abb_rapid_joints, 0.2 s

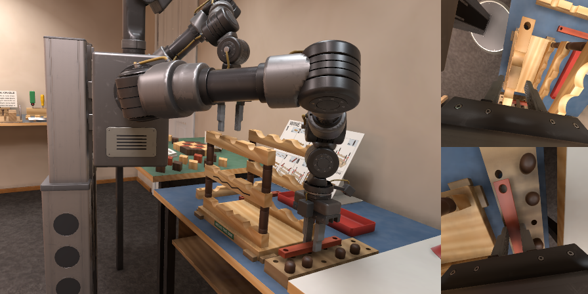R joints 103 42 -124 112 -63 0 -38, 473 -313 56, -1 0 -100, 28 -96 0, 23. L joints 135 -9 -95 113 -58 35 146, 316 -68 305, 0 0 -100, 96 28 0, 44. Torso joints 663. Base. Camera 44 -1050 439, 24 95 -19, 97 -24 5
T_ROB_R: MoveAbsJ [102.8,41.5,-124.0,112.2,-63.1,-0.2,-38.4], vmax, fine, tool0;
T_ROB_R: g_MoveTo 23.0;
T_ROB_L: MoveAbsJ [135.2,-8.6,-95.3,113.0,-58.2,35.4,145.8], vmax, fine, tool0;
T_ROB_L: g_MoveTo 44.0;
Set_torso [663.3];
Set_base [0.0,0.0,0.0];

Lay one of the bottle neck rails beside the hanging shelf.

T_ROB_R: MoveAbsJ [101.4,41.7,-123.0,111.8,-63.4,-1.1,-38.6], vmax, fine, tool0;
T_ROB_R: g_MoveTo 0.3;
T_ROB_L: MoveAbsJ [134.9,-8.7,-95.4,113.2,-58.1,35.0,145.9], vmax, fine, tool0;
Set_torso [664.4];
